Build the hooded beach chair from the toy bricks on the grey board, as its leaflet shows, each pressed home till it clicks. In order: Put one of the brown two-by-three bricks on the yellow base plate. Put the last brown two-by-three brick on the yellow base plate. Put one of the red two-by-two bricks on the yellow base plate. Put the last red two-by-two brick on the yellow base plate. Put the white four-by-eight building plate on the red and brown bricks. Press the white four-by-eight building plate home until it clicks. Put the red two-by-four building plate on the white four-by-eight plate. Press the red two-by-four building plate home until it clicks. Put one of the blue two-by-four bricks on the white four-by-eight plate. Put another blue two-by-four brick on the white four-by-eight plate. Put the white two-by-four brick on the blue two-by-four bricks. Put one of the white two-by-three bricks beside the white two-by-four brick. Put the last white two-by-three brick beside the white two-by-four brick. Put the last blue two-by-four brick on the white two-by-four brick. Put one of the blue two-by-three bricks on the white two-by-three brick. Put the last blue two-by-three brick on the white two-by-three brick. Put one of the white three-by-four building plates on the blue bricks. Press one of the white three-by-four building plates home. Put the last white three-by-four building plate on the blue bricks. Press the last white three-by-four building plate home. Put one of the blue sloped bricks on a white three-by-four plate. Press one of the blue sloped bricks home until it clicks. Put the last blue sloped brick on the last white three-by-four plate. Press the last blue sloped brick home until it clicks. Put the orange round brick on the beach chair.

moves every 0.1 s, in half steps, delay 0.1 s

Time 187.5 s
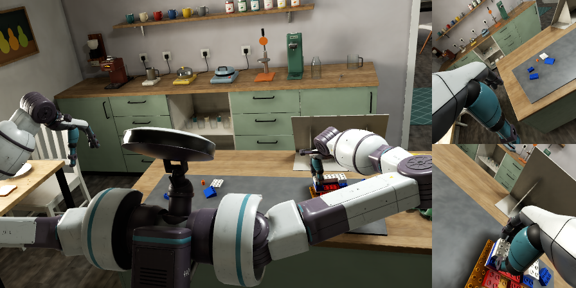C525 R576721610500600499505501600042t520527653i533589654m509589654e615651477 L356643571500600500471500404119t521514652i530370654m506370654e277659492

Ri500501500m500501500
hold
Rt500500499i500501500m500501500
Rt500498500i500503500m500503500
Rt500496500i499504500m500504500
hold
Ri500501500m500501500
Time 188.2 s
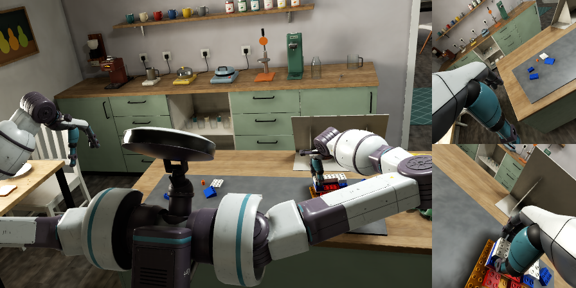C525 R576721610500600499505501600052t520522653i533594654m509594654e615651477 L356643572500600500471500404119t521514652i530370654m506370654e277659492

R500498500t501499500
R500492500
R500484500
R502476499i501501500m500501500
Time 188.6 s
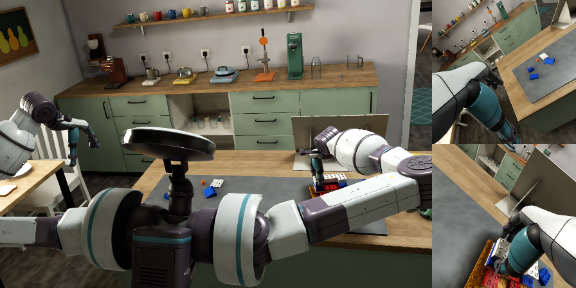C525 R576720610500600499505501600053t521521653i533594654m509594654e615651477 L356643572500600500471500404119t521514652i530370654m506370654e277659492

R502470499500504500500
R509466496500516500500
R519464492500528500500t500501500i500499500m500499500
R531468487500538500500t500505500i500496500m500496500
